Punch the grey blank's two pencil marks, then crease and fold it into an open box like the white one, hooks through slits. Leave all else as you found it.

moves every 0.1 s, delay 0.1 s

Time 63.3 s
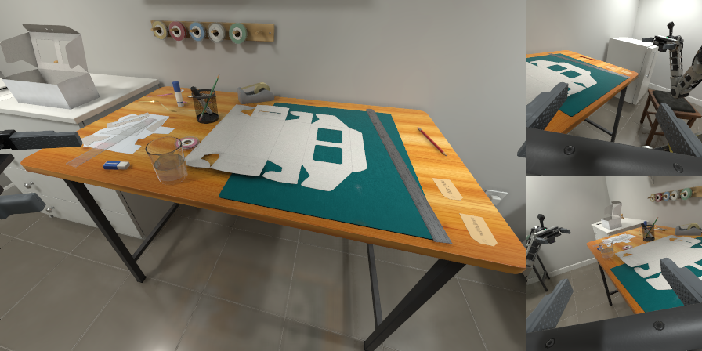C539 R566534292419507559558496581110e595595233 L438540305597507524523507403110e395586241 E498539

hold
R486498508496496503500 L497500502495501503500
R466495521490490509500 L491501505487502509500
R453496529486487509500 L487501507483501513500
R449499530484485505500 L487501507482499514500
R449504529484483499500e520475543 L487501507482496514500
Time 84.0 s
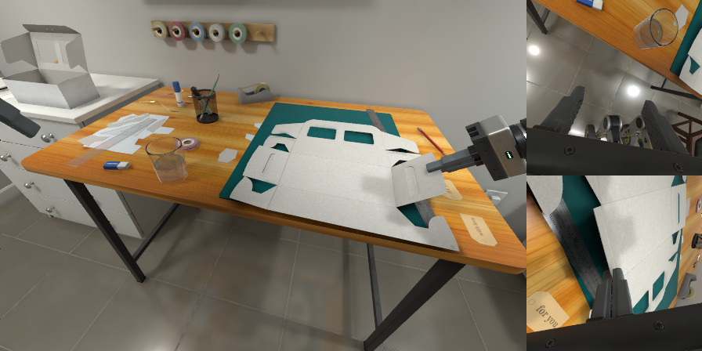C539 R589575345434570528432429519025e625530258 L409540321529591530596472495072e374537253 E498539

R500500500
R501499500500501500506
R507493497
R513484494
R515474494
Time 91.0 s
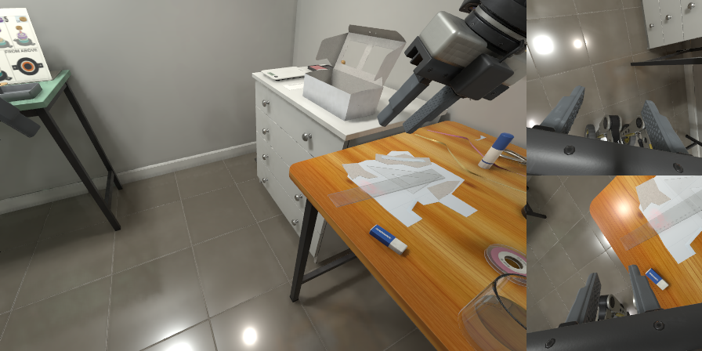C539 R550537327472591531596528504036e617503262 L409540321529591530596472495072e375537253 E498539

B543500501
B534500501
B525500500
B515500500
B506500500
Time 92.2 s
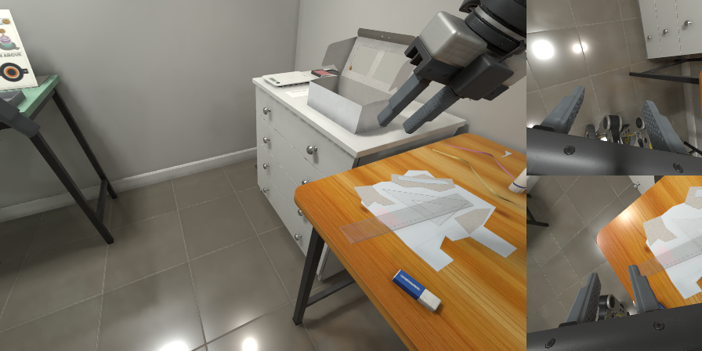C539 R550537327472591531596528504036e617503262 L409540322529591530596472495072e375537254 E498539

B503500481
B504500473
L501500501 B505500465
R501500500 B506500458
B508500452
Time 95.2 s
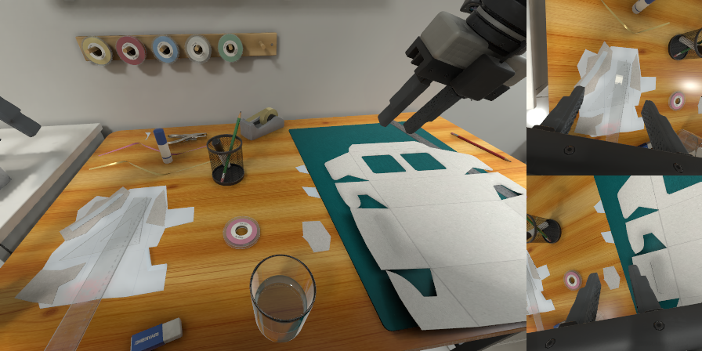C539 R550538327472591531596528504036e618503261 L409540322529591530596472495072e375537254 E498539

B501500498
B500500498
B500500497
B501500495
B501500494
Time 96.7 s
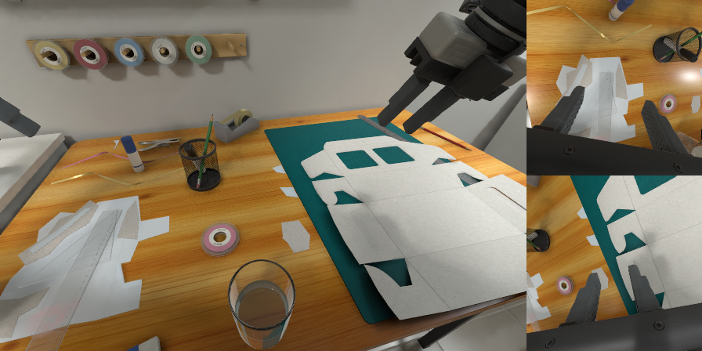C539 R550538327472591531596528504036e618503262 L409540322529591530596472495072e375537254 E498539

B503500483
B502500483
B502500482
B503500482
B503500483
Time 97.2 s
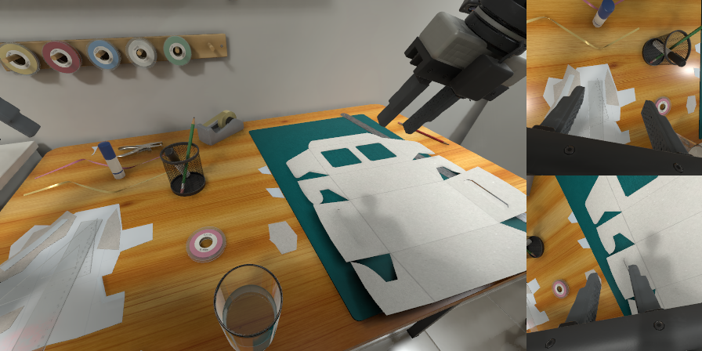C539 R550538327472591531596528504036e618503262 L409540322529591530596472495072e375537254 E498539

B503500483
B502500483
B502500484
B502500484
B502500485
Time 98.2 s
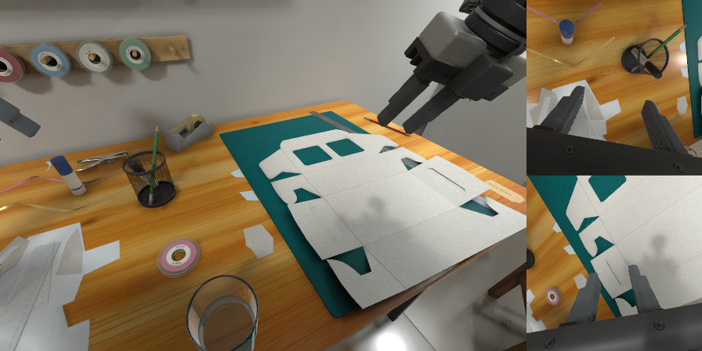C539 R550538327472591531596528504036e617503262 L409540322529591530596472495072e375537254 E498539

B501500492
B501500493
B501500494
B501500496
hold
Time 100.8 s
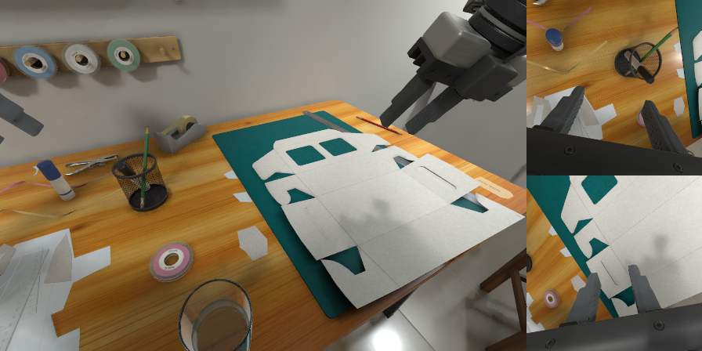C539 R554537324473591533596528500036e619503257 L413540326530591529595472491072e376537259 E501539

E596508
E590508
E564505
hold
hold
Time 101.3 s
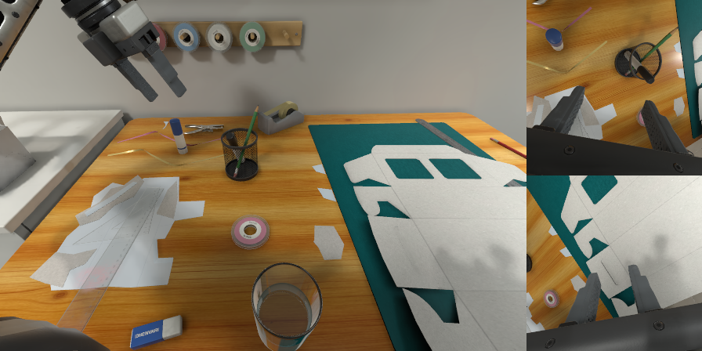C541 R590537293490591541587528460036e620502205 L463539353539591514583472452072e401536308 E525541

hold
hold
hold
hold
L490499520502511493500
L480499541504522486500
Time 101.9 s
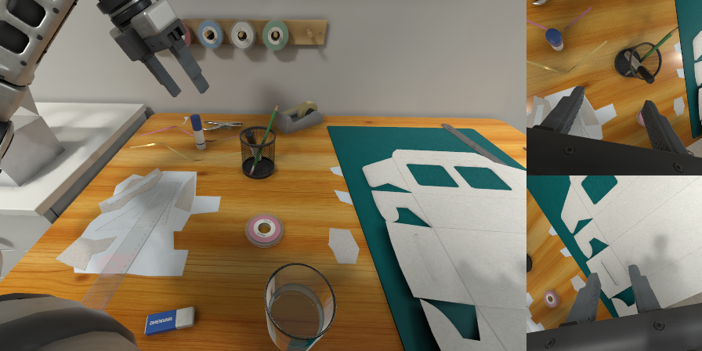C541 R591537291491591541586528457036e619502202 L465539358544589511577469444072e403536311 E527541

L477506549506524484500
L481513547509521484469
L486517538510516487500
L491519530510511489464
L494525530512509490500
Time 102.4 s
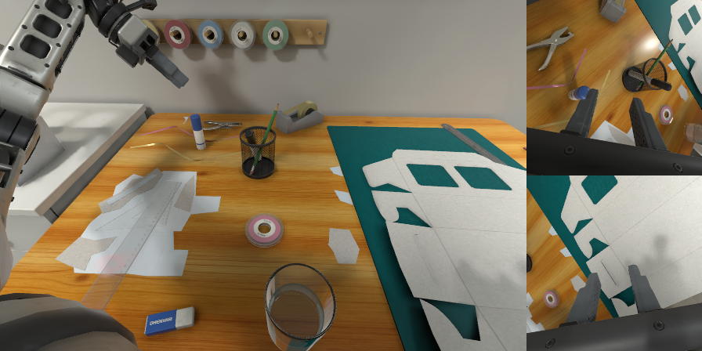C542 R591537291491591541586528457036e619502201 L455545380568573503543463417032e409540315 E527541

L495532533515508490500
L498540534518506490500
L500545532521505492500
L501549530522502495500
L502548527521500497500
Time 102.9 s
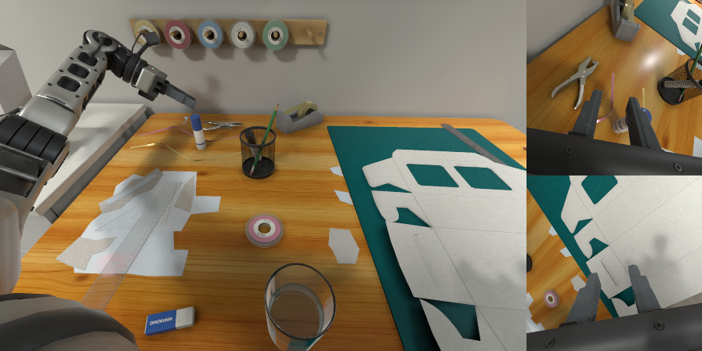C542 R591537291491591541586528457036e619502201 L454567397580558517528488405032e414549317 E527541

L501530517514500499500
L501510506
hold
hold
L506508504500499500500
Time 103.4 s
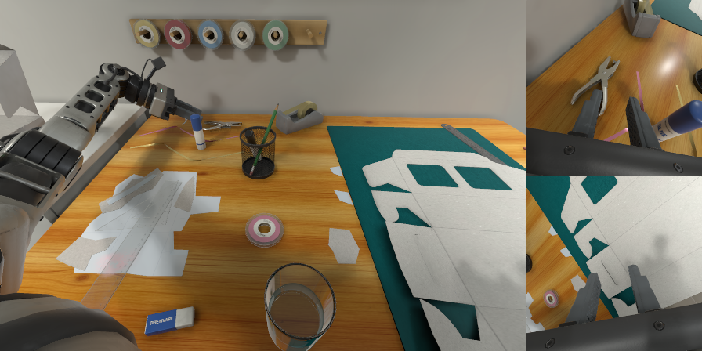C542 R591537291491591541586528457036e619502201 L455575401580554524528500404032e415552316 E527541

L513516507500498500500
L514519508
L510517507500499500500
L506515504
L502514501
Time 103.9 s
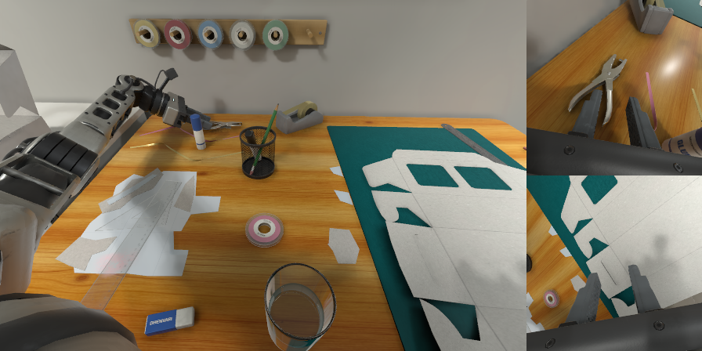C542 R591537291491591541586528457036e619502201 L460584404580554525530500405032e420555318 E527541

L500508500
L500503500
hold
L500500500500499500488
hold
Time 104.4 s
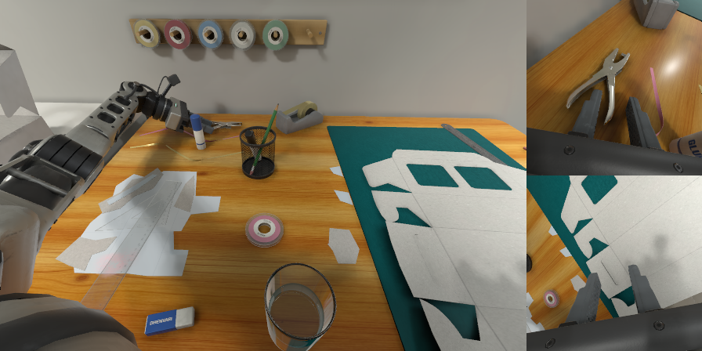C542 R591537291491591541586528457036e619502201 L460586404580554526531500405021e421556318 E527541

L500499500500500500500
L500499500
hold
L500500500500500500490
hold
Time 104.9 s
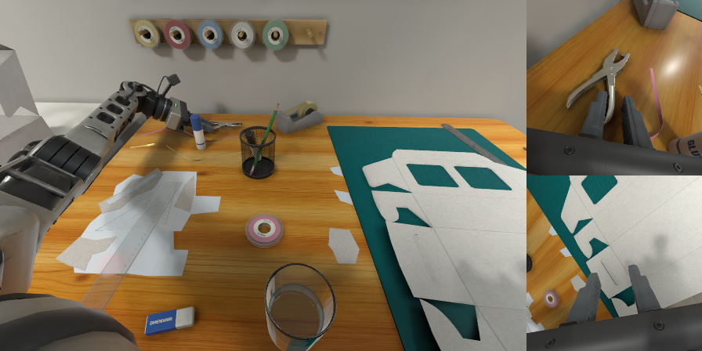C542 R591537291491591541586528457036e619502201 L460586404580554526531500405009e421556318 E527541

L500500500500500500491
hold
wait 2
L500499500
L500492500
L498484500
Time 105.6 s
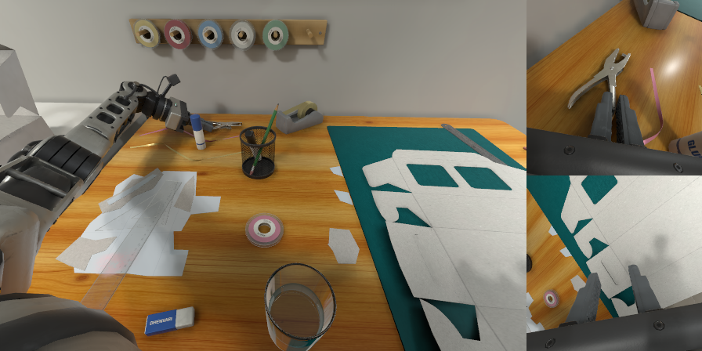C542 R591537291491591541586528457036e619502201 L460586404580554526531500405007e420555318 E527541

L495476498
L493471497
L492468497
L492470498
L495482498
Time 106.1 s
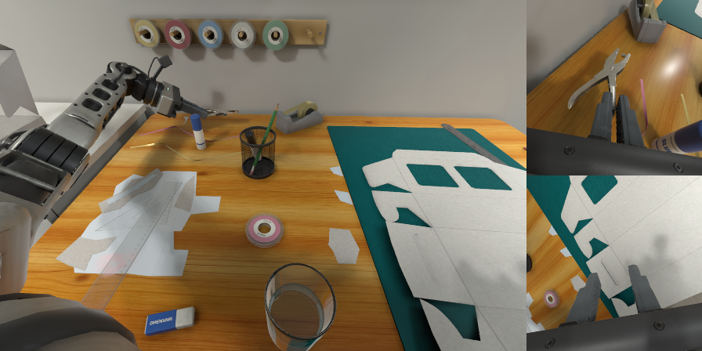C542 R591537291491591541586528457036e619502201 L457571403580555526531500405007e416550318 E527541

hold
hold
hold
L500482498
L500463496
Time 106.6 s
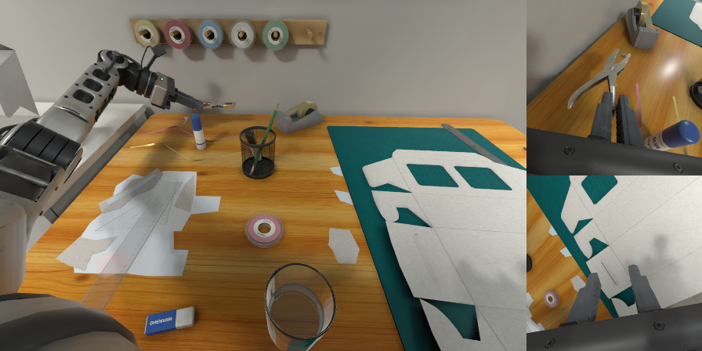C542 R591537291491591541586528457036e619502201 L456568403580555526531500405007e415549318 E527541

L500455495
L501458495
L504462492500498500500
L508466488500496500500
L515473483500494499500e485504489
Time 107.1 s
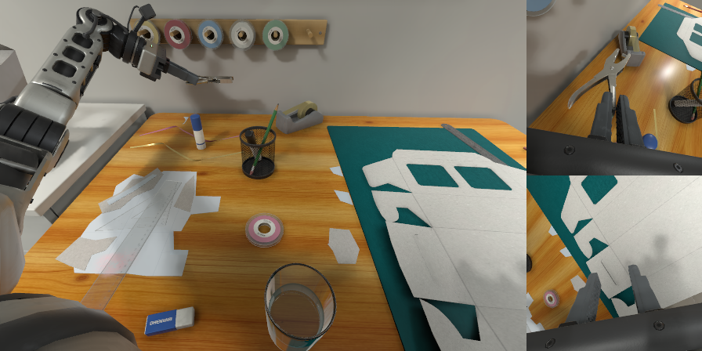C542 R591537291491591541586528457036e619502201 L458546399579555528533500406007e412542317 E527541

L522481478500491499500
L528487473500489500500
L531489470500488500500
L533491469500488499500
L532491468500488499500
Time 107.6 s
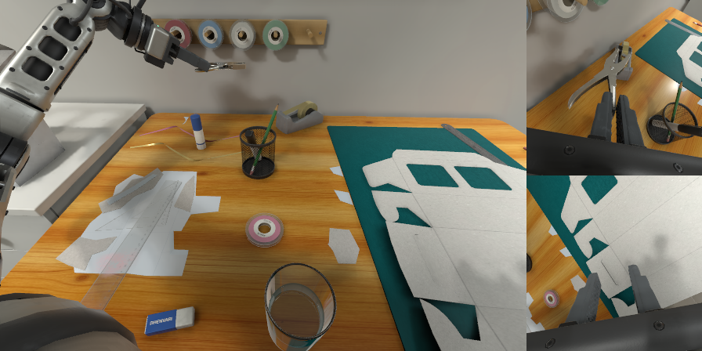C542 R591537291491591541586528457036e619502201 L471537386572555543551500414007e400543308 E527541

L532491468500487499500
L532491469500487499500
L531491469500487499500
L531491469499488500500
L531491469499488500500
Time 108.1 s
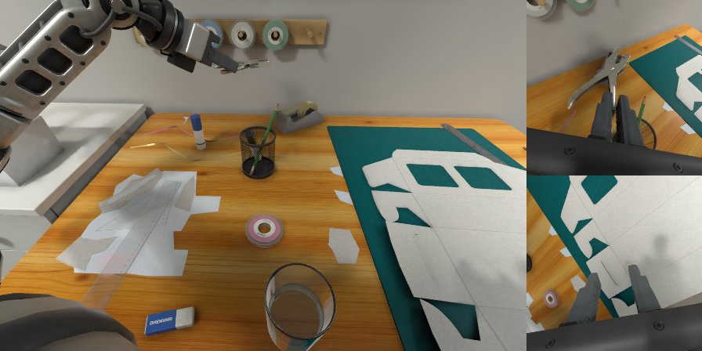C542 R591537291491591541586528457036e619502201 L488532369559554559571500429007e403542311 E527541

L529492472500488500500
L518495482500492499500
L506498494
L500500500
L500500500500500500500
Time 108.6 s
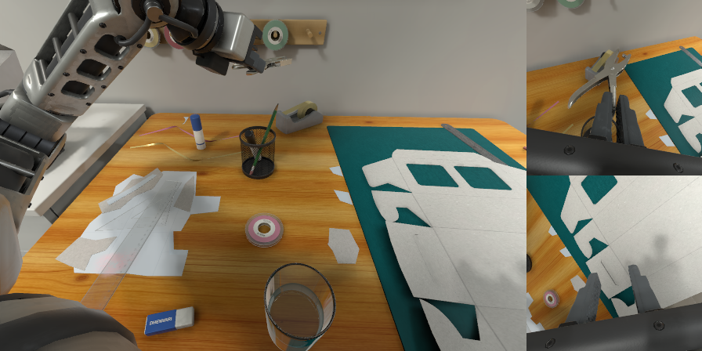C542 R591537291491591541586528457036e619502201 L498529359551554567580500440007e413543318 E527541

L500500500
hold
B498500496
B495500488
B490500479
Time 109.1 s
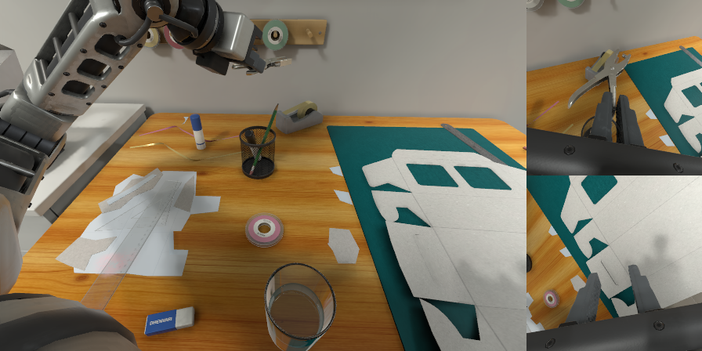C542 R591537291491591541586528457036e619502200 L498529359551554567580500440007e413543318 E527541

L501499500 B486500470
R500500499 B483501462
B480501455
R500500499 L500500499 B477501448
B473501441
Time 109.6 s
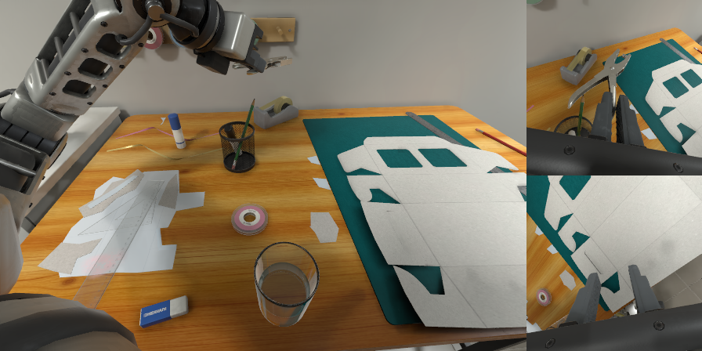C542 R592537291491591541586528457036e618502197 L498529359551555567580500440007e415543318 E527541

L501500499 B471502435
R500499499 B469502430
B467502426
L500499500 B465502423
B464503421
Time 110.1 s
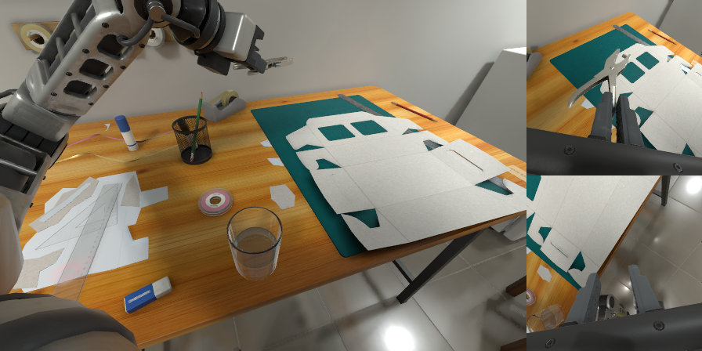C542 R592537290491591541586528457036e618502195 L499529359551555567580500440007e415543319 E527541

B464503419
R500500500 B464503419
B464503419
B464503420
B465502423
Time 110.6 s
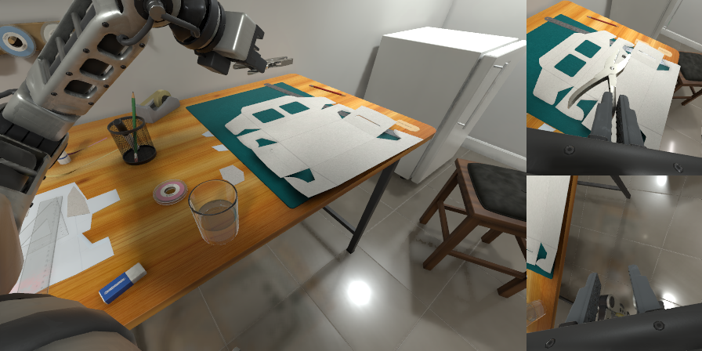C542 R592537290491591541586528457036e618502195 L499529359551555567580500440007e416543319 E527541

B467502426
B469502430
B471502435
R500500501 B473502441
B476501447
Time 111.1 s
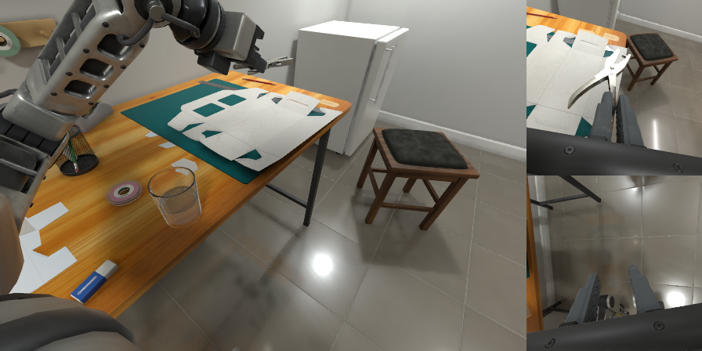C542 R592537290491591541586528457036e618502197 L499529359551554567580500440007e415543319 E527541

B480501454
B483500462
R499500501 L499500500 B487500470
B490500478
B494500487
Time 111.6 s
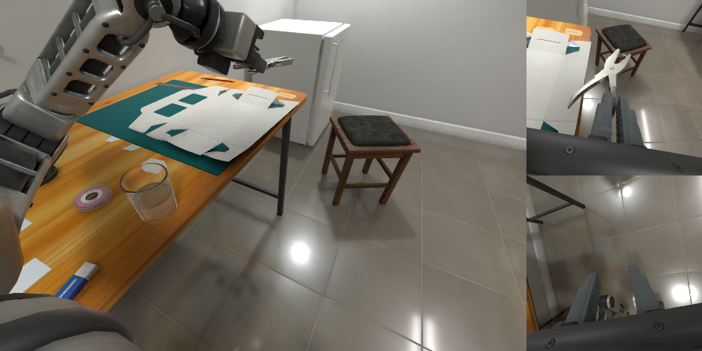C541 R592537291491591541586528457036e619502200 L498529359551554567580500440007e414543318 E527541

R499500501 L499500501
L499500501 B504500499
B511500500
B518500500
B525500500
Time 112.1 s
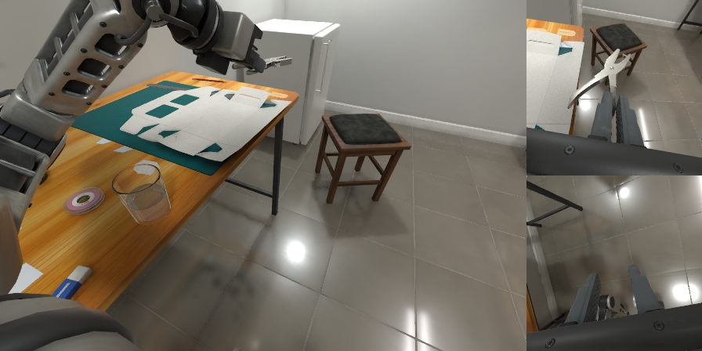C541 R591536291491591541586528457036e620502203 L498529359551554567580500440007e414543319 E527541

B531500500
B537500500
B543500500
B549500500
B554500500
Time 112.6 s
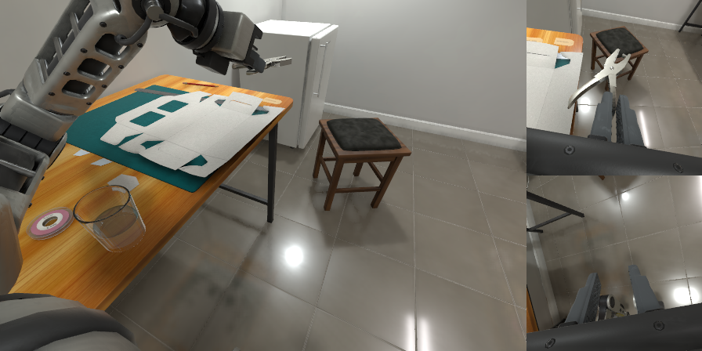C541 R591536291491591541586528457036e621502204 L498529359551554567580500440007e414543320 E527541

B558500500
B562500501
B566500501
B568500500
B570500500
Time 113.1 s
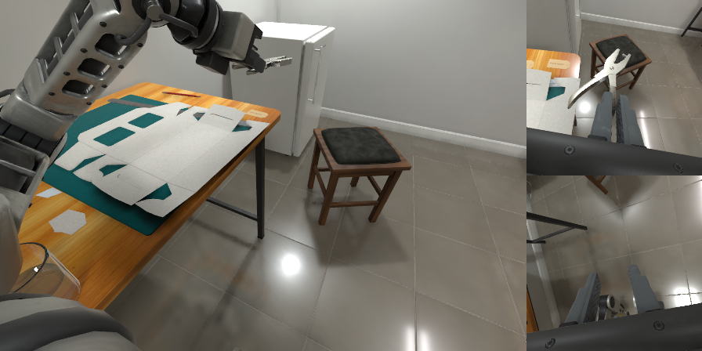C542 R591537291491591541586528457036e621502205 L498529359551554567580500440007e415543321 E527541

B571500500
B572500500
B571500500
B570500501
B569500501
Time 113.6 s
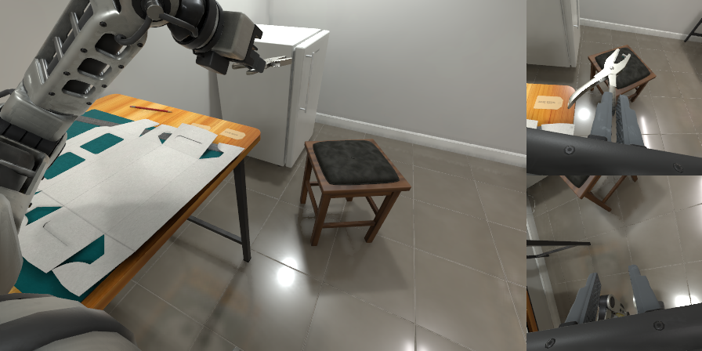C542 R591537291491591541586528457036e621502205 L498529359551555567580500440007e415543321 E527541

B567500500
B564500500
B560500500
B556500500
B552500500
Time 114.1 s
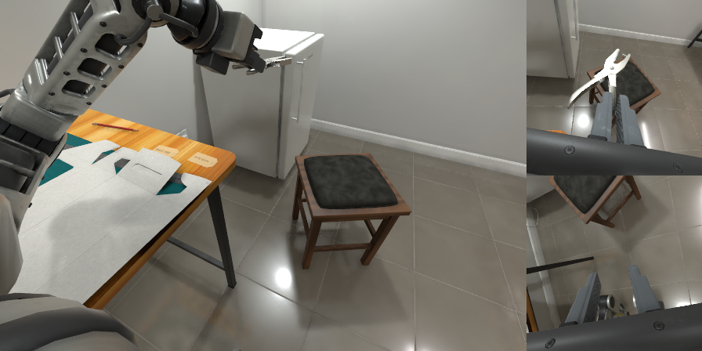C542 R591537291491591541586528457036e621502204 L498529359551555567580500440007e414543320 E527541

B547500500
B541500500
B534500500
B528500500
B522500500
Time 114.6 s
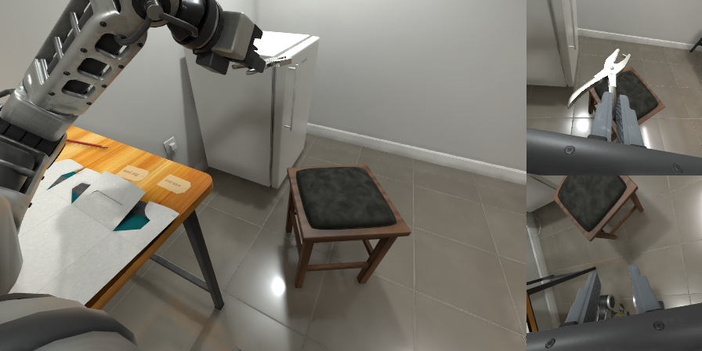C542 R591537291491591541586528457036e620502203 L498529359551555567580500440007e414543319 E527541

B515500500
B508500500
B502500502
B500500507
B500500513
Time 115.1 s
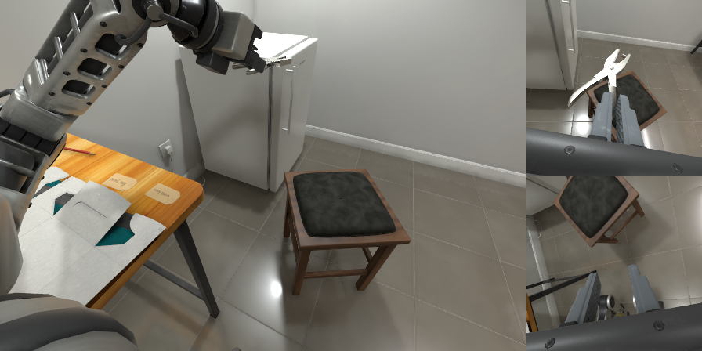C542 R591537291491591541586528457036e619502202 L498529359551554567580500440007e412543317 E527541

B501500520
B502500526
L499500500 B503500533
B503501539
R500500501 B503501545
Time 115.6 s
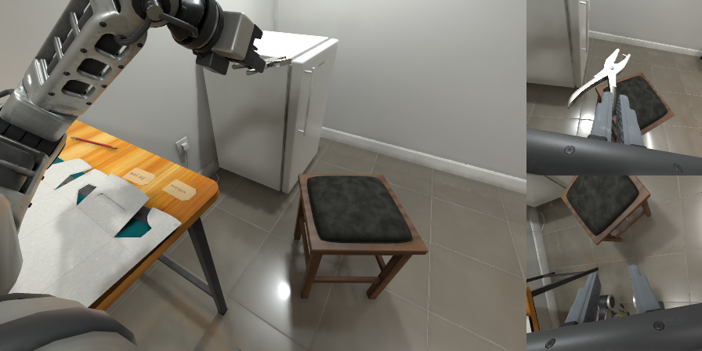C542 R591537291491591541586528457036e620502204 L498529359551554567580500440007e411543316 E527541

R499500501 L499500500 B503500551
B503500557
B503500561
B503500565
B504500570
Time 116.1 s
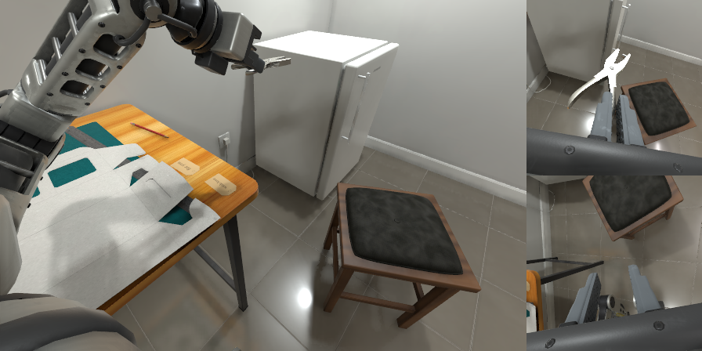C542 R591537291491591541586528457036e620502205 L498529359551554567580500440007e410543315 E527541

R500500500 B504500574
L499500500500499500500 B504500576
B504501578
B505501581
B505500583
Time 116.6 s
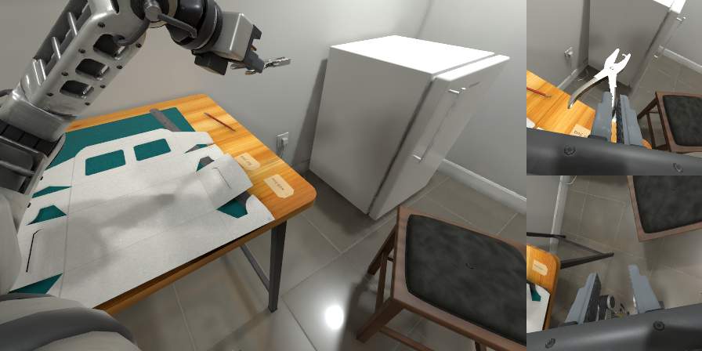C542 R591537291491591541586528457036e620502206 L498529359550554567580500440007e409543315 E527541

B505500584
B504500584
B504501584
B505501583
B505500581
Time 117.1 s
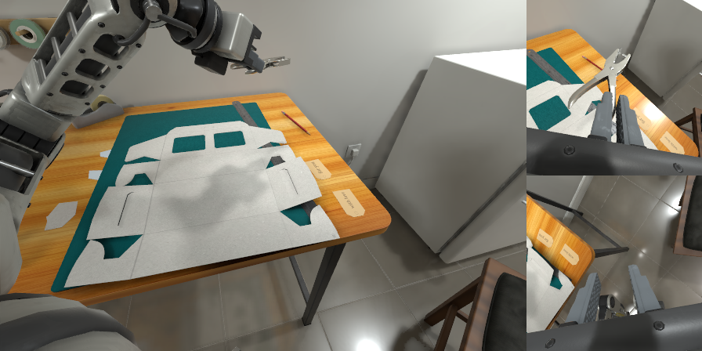C542 R591537291491591541586528457036e620502206 L498529359550554567580500440007e410543315 E527541

B504500580
B504500578
B504500574
B504500571
B504501567
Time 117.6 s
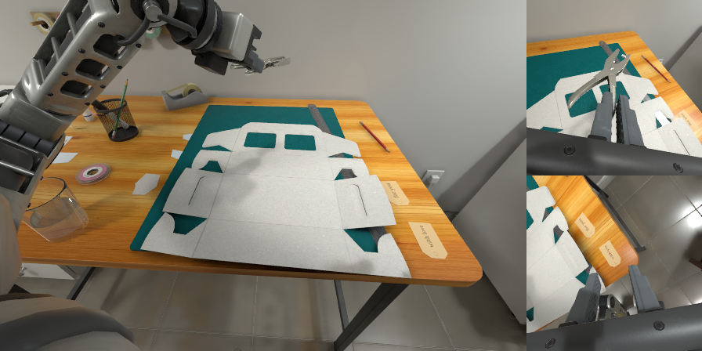C542 R591537291491591541586528457036e620502205 L498529359550554567580500440007e410543315 E527541

B504501563
B503500558
B503500553
B502500547
L501500501 B502500542
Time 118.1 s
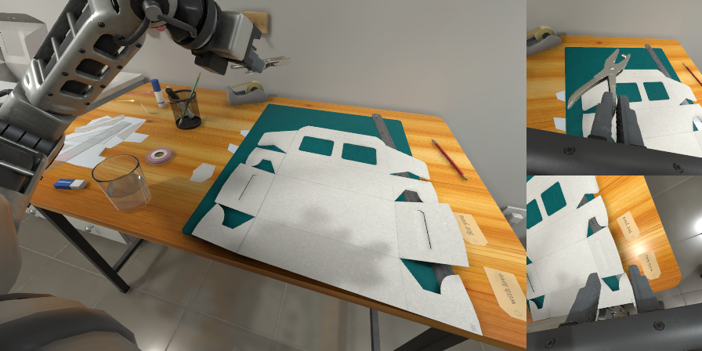C542 R591537291491591541586528457036e620502204 L498529359550554567580500440007e411543316 E527541

B502500536
R501500499 B502500529
B501500522
L501500499 B501500516
B501500509
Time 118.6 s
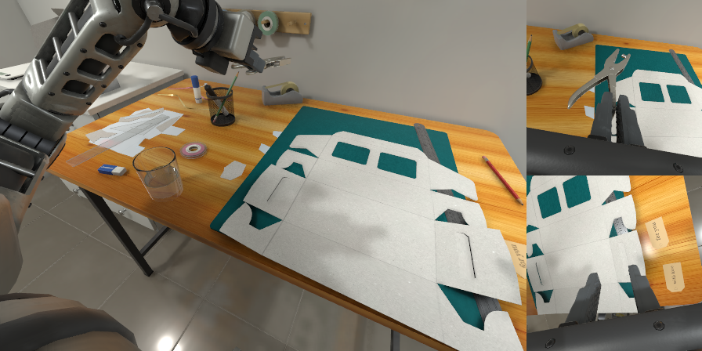C542 R591537291491591541586528457036e620502202 L498529359550554567580500440007e413543317 E527541

L501500500
hold
hold
hold
B502500500
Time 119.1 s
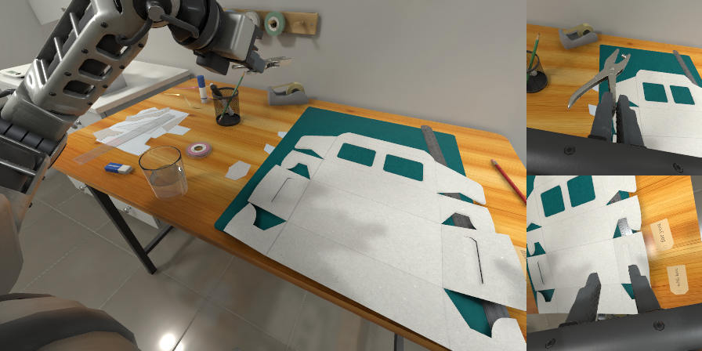C542 R591537291491591541586528457036e619502202 L498529359550555567580500440007e413543318 E527541

B512500500
B527500500
B541500500
B551500501
B556500501
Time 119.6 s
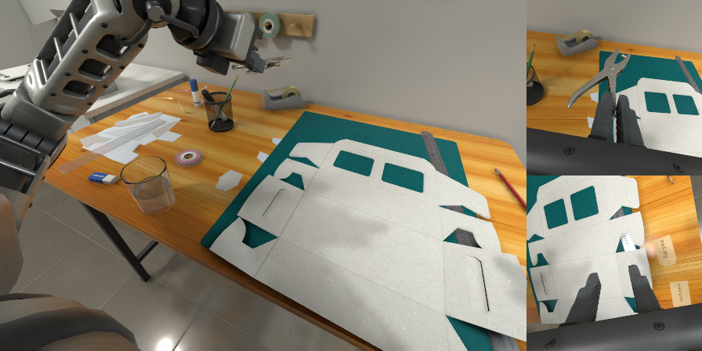C541 R591537291491591541586528457036e620502202 L498529359550554567580500440007e413543318 E527541

B555500500
B549500500
B539500500
B526500500
hold
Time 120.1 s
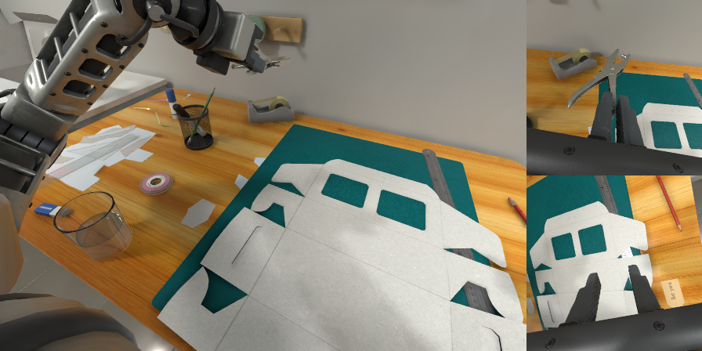C542 R591537291491591541586528457036e619502201 L498529359550555567580500440007e413543318 E527541

hold
hold
hold
hold
hold
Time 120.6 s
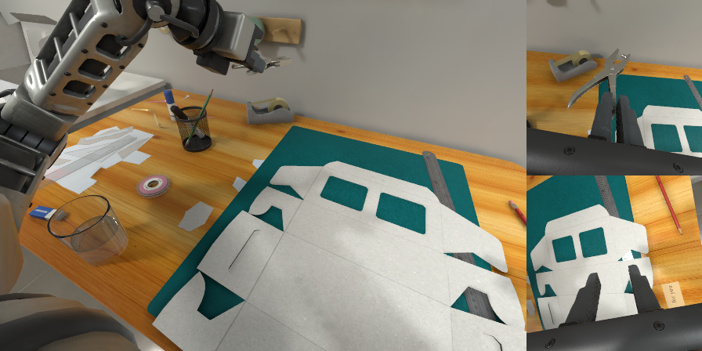C542 R591537291491591541586528457036e619502202 L498529359550554567580500440007e413543318 E527541

E498501
E481510
E452524
E422538
E408545
E415541
